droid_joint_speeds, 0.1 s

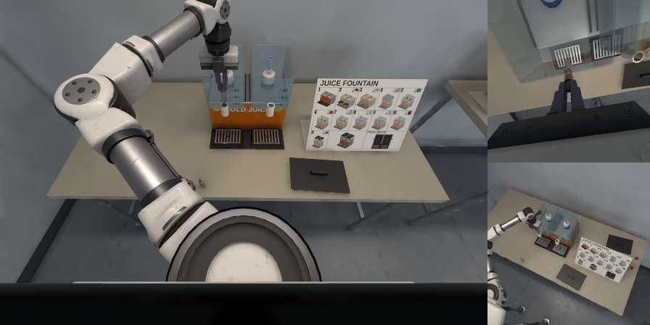R joints -50 100 86 84 81 95 146, 810 72 303, 1 0 -100, -1 -100 0, 9. Torso joints 667. Base. Head 0 58. Camera 239 0 724, 53 0 -85, 0 -100 0

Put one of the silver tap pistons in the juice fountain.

[-0.02, -0.09, 0.07, 0.04, 0.08, -0.09, 0.00, 1.00, 0.000, 0.000, 0.000, 0.00, 0.00, 0.00]
